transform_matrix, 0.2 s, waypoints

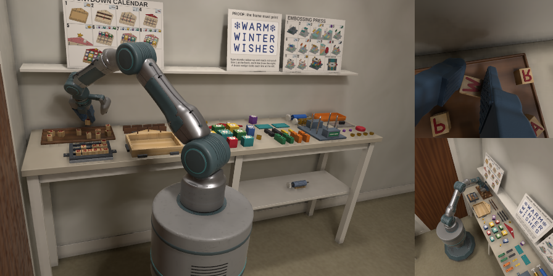R 632 440 65, 57 -13 -81, -23 -97 -1, 23. Base. Camera -867 212 609, 90 -21 -38, -19 -98 9
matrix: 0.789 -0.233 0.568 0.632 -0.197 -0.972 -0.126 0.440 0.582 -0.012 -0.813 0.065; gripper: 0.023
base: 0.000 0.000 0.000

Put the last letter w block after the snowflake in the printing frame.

matrix: 0.734 -0.493 0.467 0.577 -0.423 -0.870 -0.253 0.427 0.531 -0.011 -0.847 0.073; gripper: 0.019
